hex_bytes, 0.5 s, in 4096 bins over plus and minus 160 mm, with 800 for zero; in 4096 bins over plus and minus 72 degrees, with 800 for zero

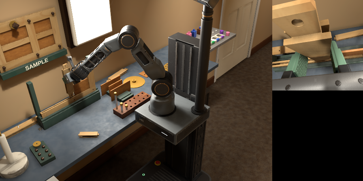R -445 896 1491, -58 57 58, 71 0 71, 45. Base. Camera 1964, -3 56 83, 100 5 0

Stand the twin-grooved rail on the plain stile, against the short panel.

78885E872800800800A1D800800800
